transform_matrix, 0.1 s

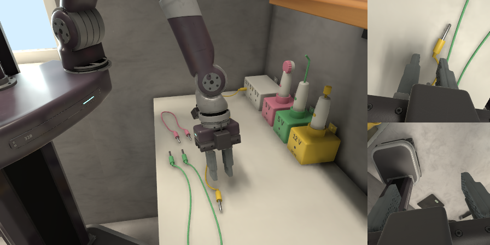R 262 -358 261, 0 0 -100, 0 -100 0, 94. L 480 101 60, 19 -17 -97, -79 -61 -5, 28. Base. Camera 584 -338 477, -35 78 -52, 92 38 -4
right matrix: 1.000 0.000 -0.002 0.262 0.000 -1.000 0.000 -0.358 -0.002 0.000 -1.000 0.261; gripper: 0.094
left matrix: 0.584 -0.790 0.187 0.480 -0.773 -0.611 -0.169 0.101 0.248 -0.046 -0.968 0.060; gripper: 0.028
base: 0.000 0.000 0.000

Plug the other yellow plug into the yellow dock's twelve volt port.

right matrix: 1.000 0.000 -0.001 0.262 0.000 -1.000 0.000 -0.358 -0.001 0.000 -1.000 0.261
left matrix: 0.544 -0.821 0.172 0.483 -0.798 -0.570 -0.196 0.081 0.259 -0.031 -0.965 0.059
